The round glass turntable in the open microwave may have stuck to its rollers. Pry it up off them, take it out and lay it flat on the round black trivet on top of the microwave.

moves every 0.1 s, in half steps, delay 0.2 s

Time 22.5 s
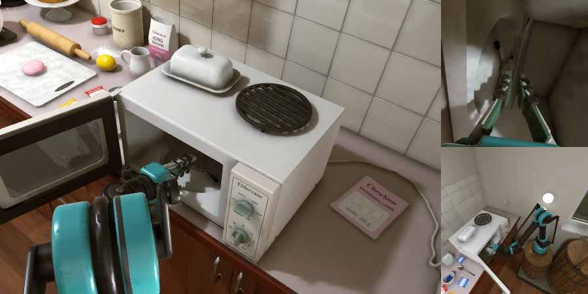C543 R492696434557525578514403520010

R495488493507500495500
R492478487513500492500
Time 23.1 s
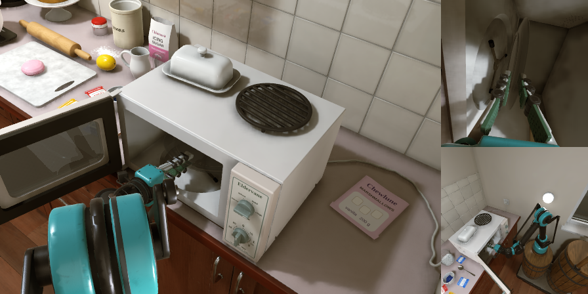C543 R490692431558515580509401512017

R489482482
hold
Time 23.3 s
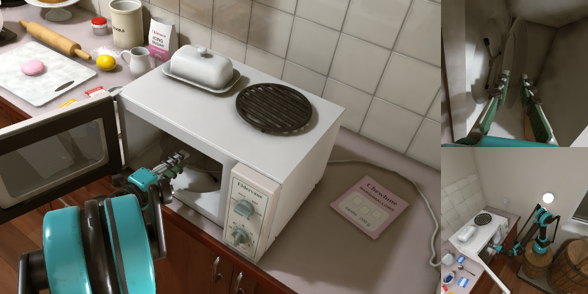C543 R487688428558508581505400507022

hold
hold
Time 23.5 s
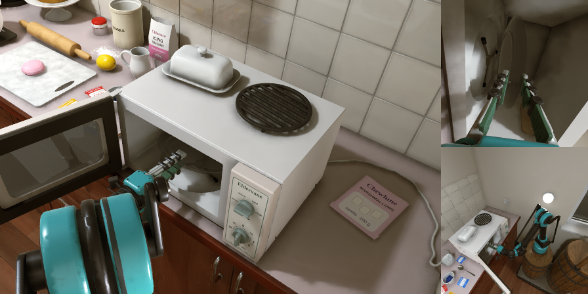C543 R486687426559505581503400504024

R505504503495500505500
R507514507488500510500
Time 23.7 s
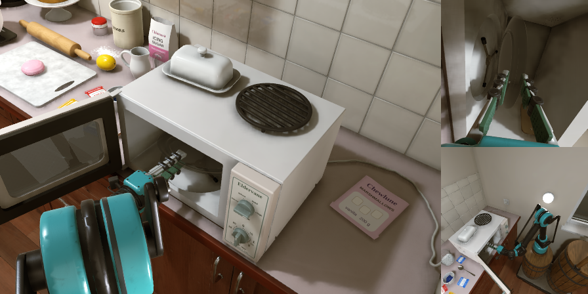C543 R486687426559505581503400504024

R513522514484500511500
R513526514486500511500
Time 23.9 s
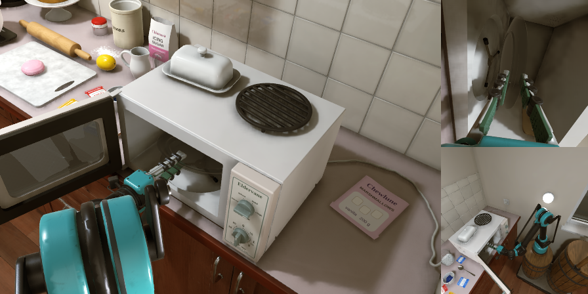C543 R486689427558509581506400508021

R510522512489500508500
R510518512493500505518
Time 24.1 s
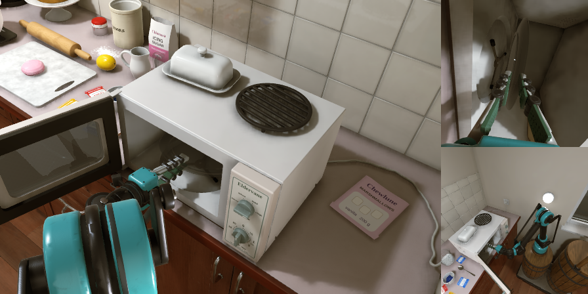C543 R488693429558520579511402516011

R507508507498500502500
hold
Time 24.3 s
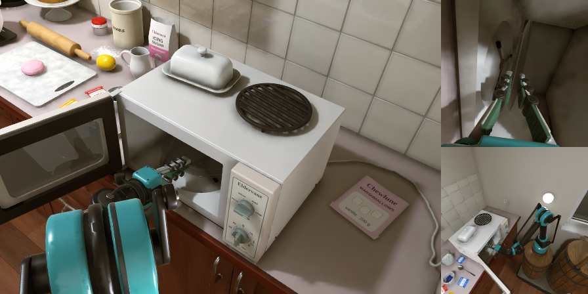C543 R489695430557524579514403519011

R500496498
hold
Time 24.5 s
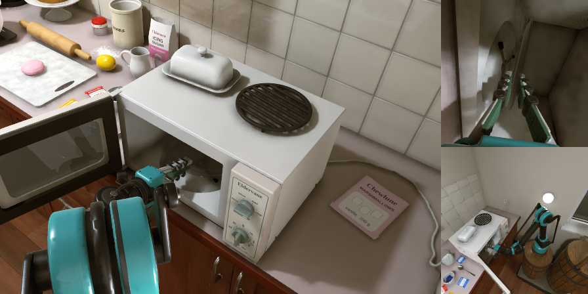C543 R490696431557525578515403520010

hold
R502496500
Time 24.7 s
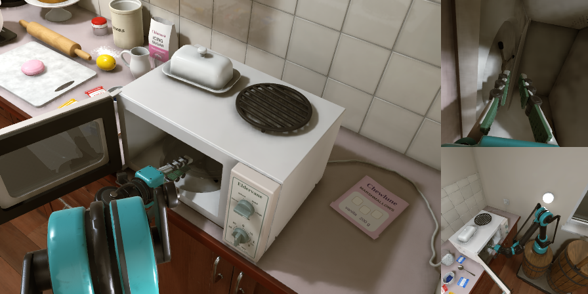C543 R490696431557525578515403520025

R505496505
R508496509
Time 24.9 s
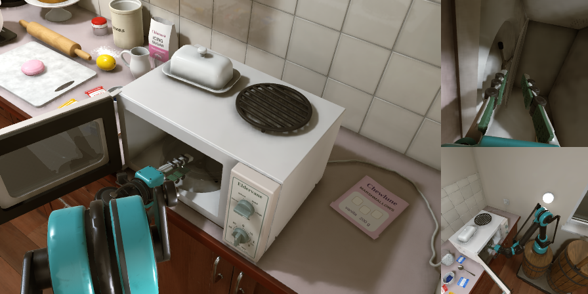C543 R490696431557524579514403520030

R510496512
R510496510
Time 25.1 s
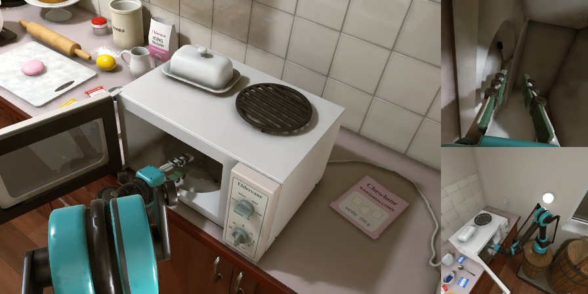C543 R490696432557524579514403519030

R507496505
hold
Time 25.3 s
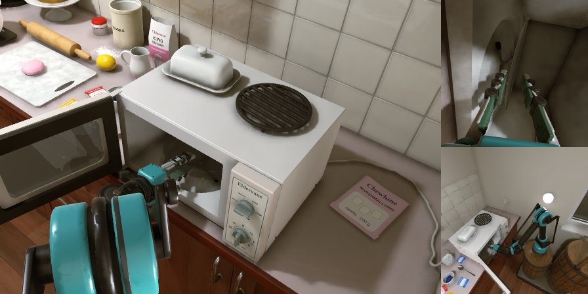C543 R491696433557524579514403519030

hold
R500498500500500500470
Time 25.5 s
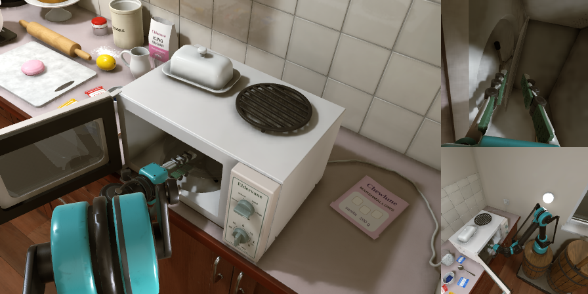C543 R492696434557524579514403519030

hold
R502496500
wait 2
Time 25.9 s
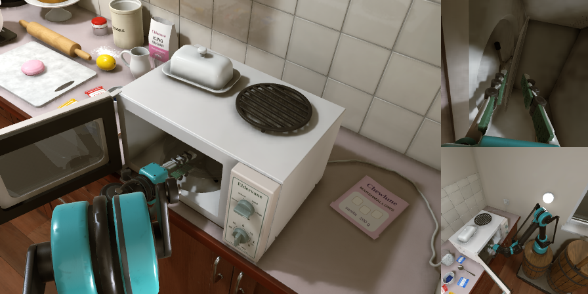C543 R492696434557524579514403520030

hold
hold
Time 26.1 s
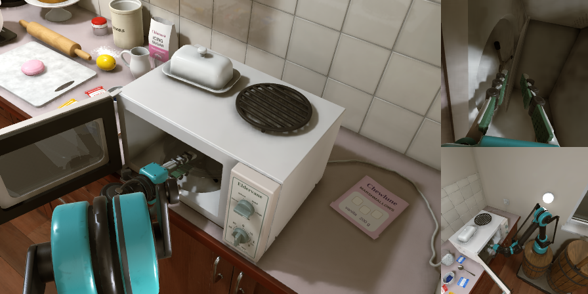C543 R492696434557524579514403520017

hold
R499494496
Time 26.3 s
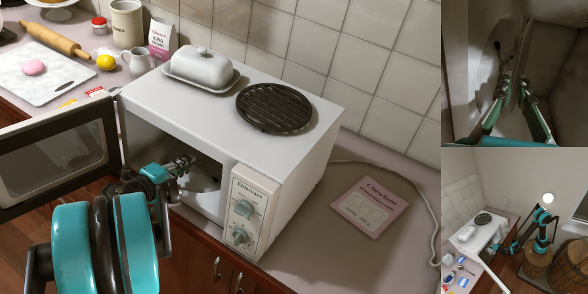C543 R492696434557525578515403520010

R497486492507500495500
R494478489513500492500
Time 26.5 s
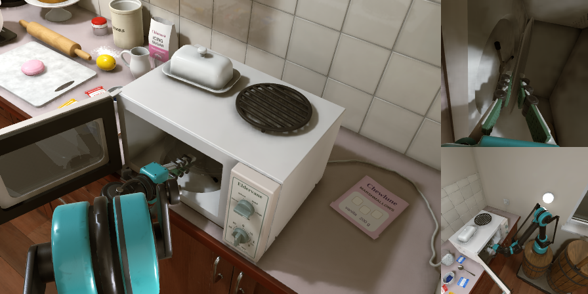C543 R492696434557525578515403520010

R486470480516498489500
R481464473518500487500
